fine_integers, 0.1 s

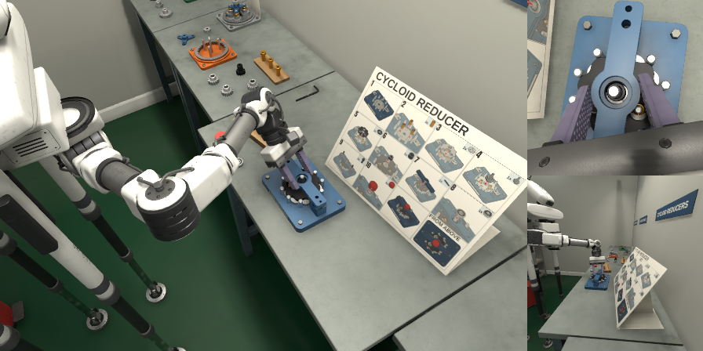R 700 -205 71, 23 -51 -83, -92 -40 0, 50. Base. Camera 411 -754 846, 21 60 -77, 90 -42 -9
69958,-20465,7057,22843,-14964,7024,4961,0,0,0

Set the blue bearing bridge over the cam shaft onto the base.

69956,-20465,6757,22858,-14936,7031,3948,-10,-22,0
